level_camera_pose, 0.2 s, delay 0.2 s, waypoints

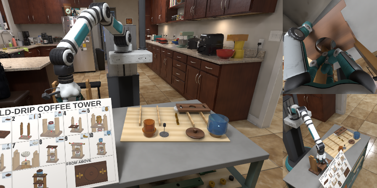R -322 350 656, -1 100 0, -11 0 99, 94, tips 0 -80 147, -19 7 93, 24 34 147, -25 35 147, 10 3 128. Base. Camera 502, -1 37 93, 100 2 0
R420588414499600500489500599094t500500500i500500500m500500500r500500500l500500500 B500500500

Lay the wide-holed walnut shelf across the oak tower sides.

R420588416499600500489500599079t500513502m498491498r502491498
